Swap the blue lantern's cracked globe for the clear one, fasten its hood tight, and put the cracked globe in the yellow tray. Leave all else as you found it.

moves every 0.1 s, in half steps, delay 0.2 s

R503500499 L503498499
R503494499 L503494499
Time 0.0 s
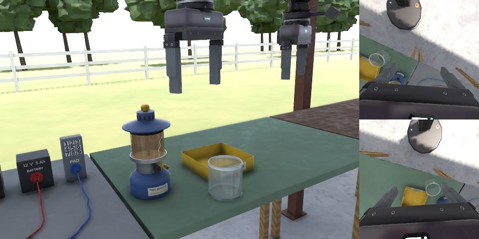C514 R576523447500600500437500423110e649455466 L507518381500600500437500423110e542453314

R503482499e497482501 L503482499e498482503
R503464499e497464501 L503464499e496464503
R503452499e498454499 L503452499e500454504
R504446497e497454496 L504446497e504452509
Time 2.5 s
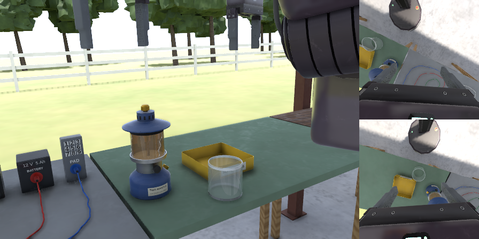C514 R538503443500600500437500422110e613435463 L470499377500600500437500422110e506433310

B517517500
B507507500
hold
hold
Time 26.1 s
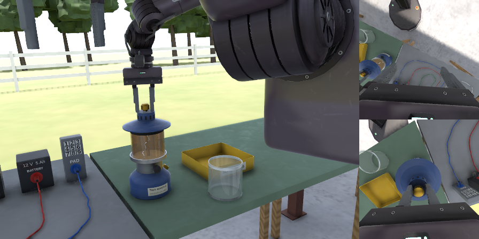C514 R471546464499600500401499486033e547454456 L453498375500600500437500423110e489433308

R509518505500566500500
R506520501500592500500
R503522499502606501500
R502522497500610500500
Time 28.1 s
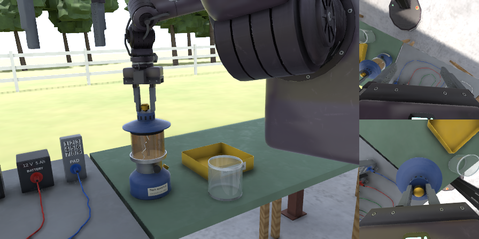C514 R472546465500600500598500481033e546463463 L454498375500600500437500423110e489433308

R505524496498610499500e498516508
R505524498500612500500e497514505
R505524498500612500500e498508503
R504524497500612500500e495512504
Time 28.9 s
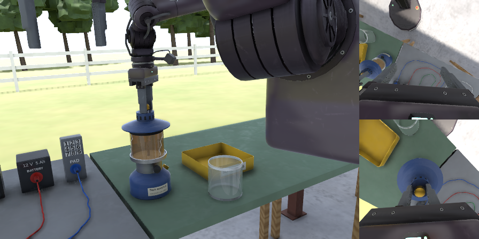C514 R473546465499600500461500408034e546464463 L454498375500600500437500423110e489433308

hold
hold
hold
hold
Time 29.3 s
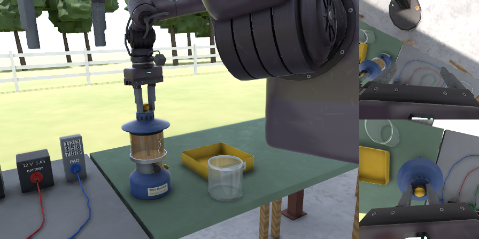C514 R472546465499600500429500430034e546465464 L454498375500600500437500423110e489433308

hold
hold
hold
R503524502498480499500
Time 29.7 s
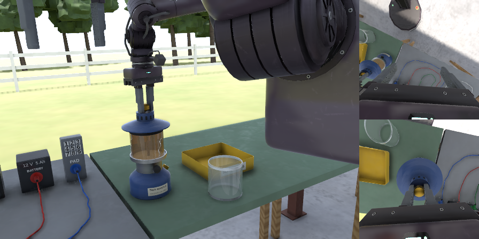C514 R472546464499600500428500430024e546465465 L454498375500600500437500423110e489433308

R503524502498448499500
R503524502500416500500
R503524502500398500500e499488490
R503524502498388499500e499484486
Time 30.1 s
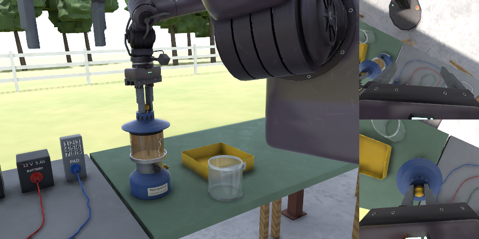C514 R472546465499600500448500415024e546465464 L454498375500600500437500423110e489433308

R503524499498386499500e497486485
R503524499500386500500e497496494
R503524499501386498500e494506499
R504524497501386498500e494512503
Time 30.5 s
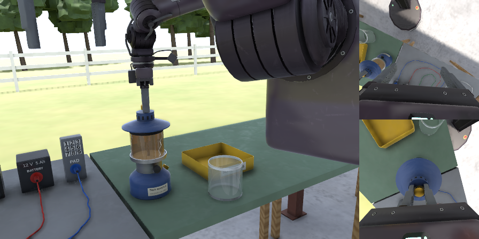C514 R472546465499600500526500403024e547459461 L454498375500600500437500423110e489433308

R504524497499384497500e493510501
R505524496499384497500e493510501
R505524496500386500500e494512503
R506524497498386499500e495512502
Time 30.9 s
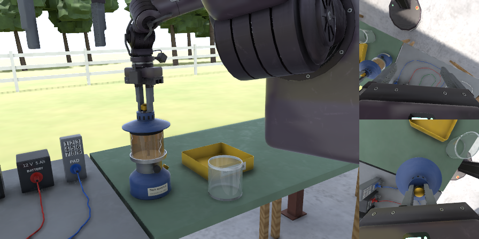C514 R472546465500600500589500455024e547459460 L454498375500600500437500423110e489433308

R507524495499386497500e494510499
R507524495499386497500e492512502
R507524495499386497500e493514505
R509522496499386497500e495514504
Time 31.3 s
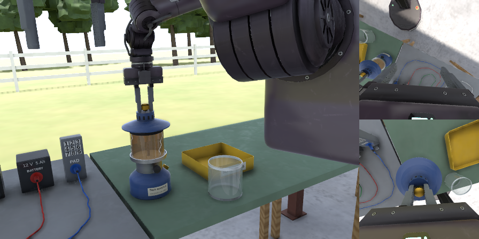C514 R472546465500600500593500536024e546458460 L453498375500600500437500422110e489433308

R509522496499386497500e495512502
R511522497499386497500e495508502
R511522497499386497500e495508502
R510522499499386497500e495512502
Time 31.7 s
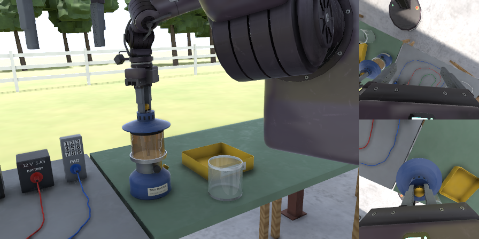C514 R471546465499600500536500593023e546459460 L453498375500600500437500422110e489433308

R512522500499386497500e493512501
R512522500499386497500e494512503
R511522501501386498500e493512505
R511522501501388498500e492510502
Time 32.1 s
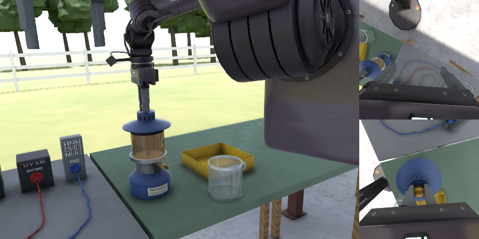C514 R471546465499600500464499593023e547458460 L453498375500600500437500423110e489433308

R511522501501388498500e494500494
R510522503501392498500e493494487
R508522502501404498500
R508522502501430498500
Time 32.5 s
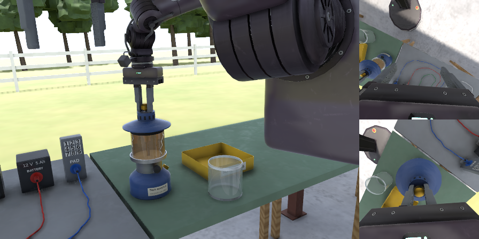C514 R472546464499600500404499526024e547457460 L454498375500600500437500423110e489433308

R507522504501466498500
hold
hold
R507522504501498498510
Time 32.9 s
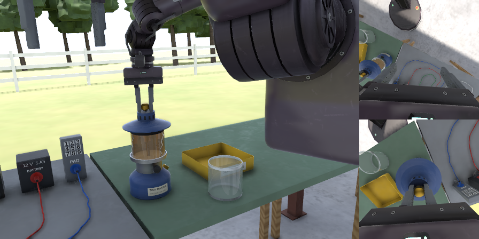C514 R472546464499600500401499487024e547454457 L454498375500600500437500423110e489433308

hold
hold
hold
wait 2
R514522503499504497500
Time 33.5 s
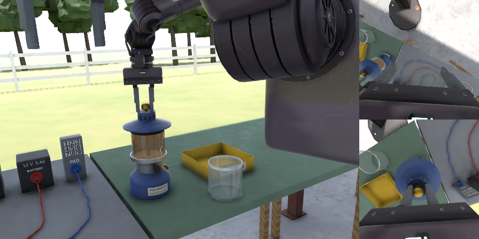C514 R471546464498600500401499486033e547454457 L453498375500600500437500422110e489433308

R514524503501532498500
R512526502500566500500
R512526500500590500500
R507528495500604500500
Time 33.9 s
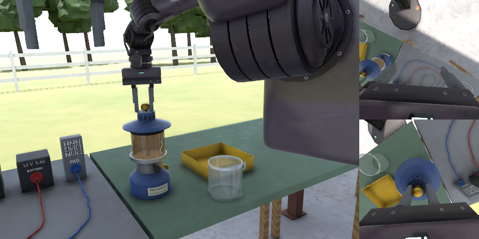C514 R471546464499600500400499491033e547455457 L453498375500600500437500422110e489433308

R502528492500610500500
R501528494500612500500
R500528496500612500500
R499528497501610498500e494526510
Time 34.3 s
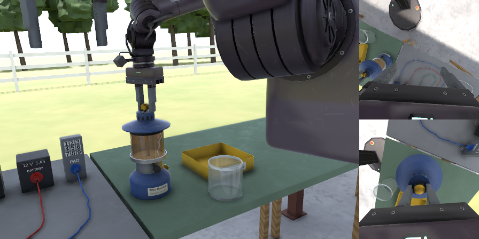C514 R473546465500600500425500566033e546460461 L454498375500600500437500423110e489433308

R500528500501610498500e492514502
R501528498500612500500e495512504
R502528501501612498500e495514504
R503528502501612498500e494514503
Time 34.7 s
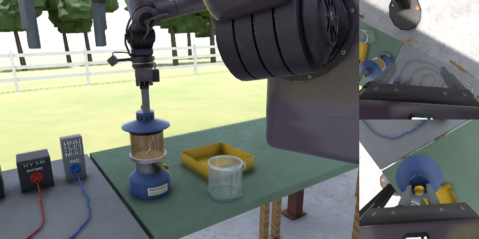C514 R473546465500600500498500600034e546463463 L454498375500600500437500423110e489433308

R503528502501612498500e495514504
R503528502499612497500e494516503
R503528502501612498500e496512503
R506528501501612498500e497514505
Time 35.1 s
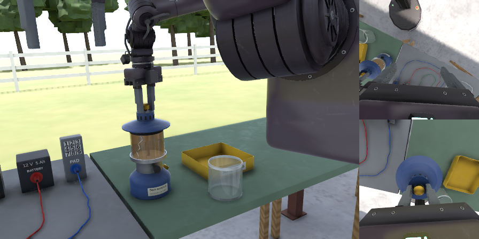C514 R472546464500600500573500569034e546463463 L454498375500600500437500423110e489433308

R508528502498614499500e496516507
R506528501498614499500e495512504
R504528500500612500500e496514507
R505528498498610499500e498514508
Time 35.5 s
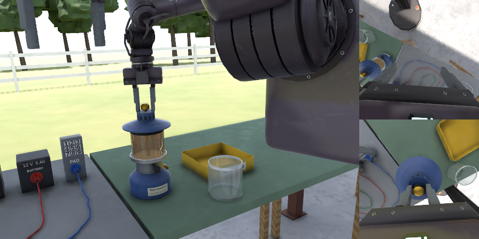C514 R472546465500600500600500491033e546464463 L454498375500600500437500423110e489433308

R504528497498612499500e497514505
R505528498500612500500e497512505
R504528497500612500500e498516508
R501528498500612500500e498516508
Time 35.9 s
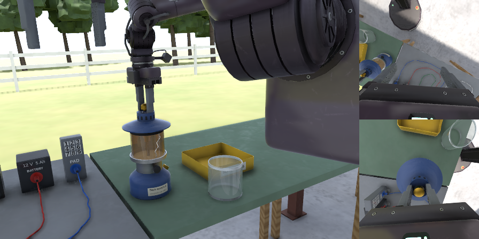C514 R472546465500600500569500427033e546463463 L454498375500600500437500423110e489433308

R499528497500612500500e497512505
R501528498500610500500e498514508
R501528498500600500500e498524512
R502528501500584500479e498528515
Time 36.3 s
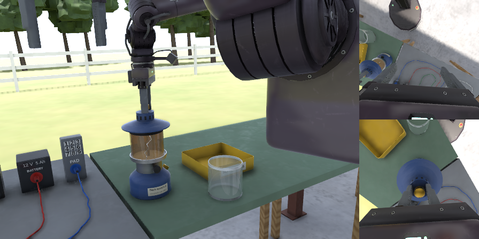C514 R473546465500600500492500400033e546463463 L454498375500600500437500423110e489433308

R502528501500550500500
R502528501500518500500
hold
hold
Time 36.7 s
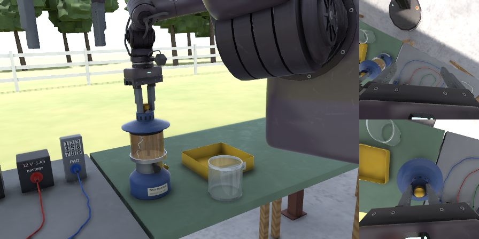C514 R472546464500600500430500429034e546466464 L454498375500600500437500422110e489433308

hold
hold
R503528502500500500500
R503528502500494500500
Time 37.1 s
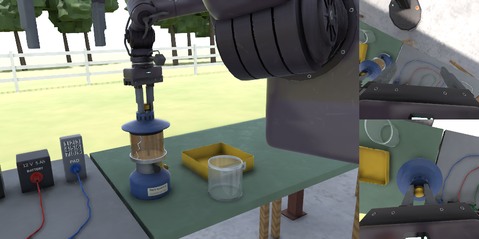C514 R472546464500600500429500430023e546466464 L454498375500600500437500423110e489433308

R503528502500466500500
R503528502500432500500
R503528502500406500500
R503528502500392500500e499488490
R502528501500386500500e499482486
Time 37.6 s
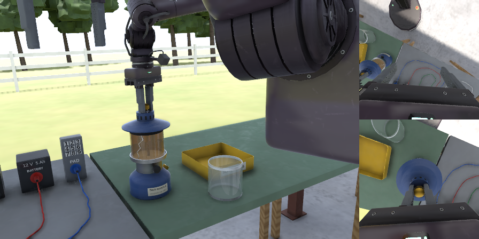C514 R472546464500600500441500420023e546465464 L454498375500600500437500423110e488433308

R502528501500386500500e496486486
R503528499498386499500e495498493
R503528499499384497500e495510502
R504528497501384498500e494514506
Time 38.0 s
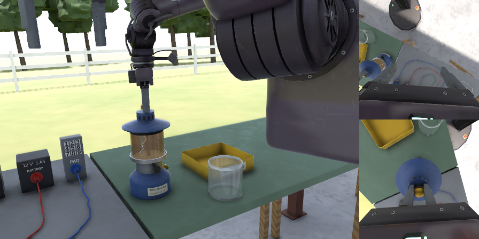C514 R472546465499600500524500403023e547459461 L454498375500600500437500423110e489433308

R504528497498384499500e495512504
R505528496498386499500e495510502
R505528496498386499500e495512504
R506528494498384499500e494514503
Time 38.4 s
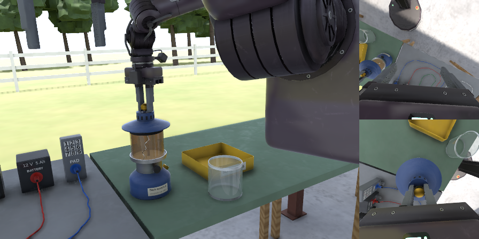C514 R472546465500600500588500453023e546459460 L454498375500600500437500423110e489433308

R507528495498384499500e495512504
R507528495499386497500e494516506
R509526496499388497500e494514506
R509526496499398497500e494516506
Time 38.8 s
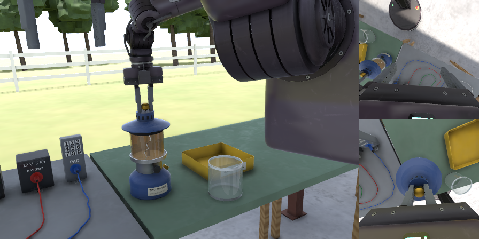C514 R472546465500600500594500534023e546458460 L453498375500600500437500423110e489433308

R509526496499414497500e494514503
R511522497501448498500e496506500
R511516497
hold
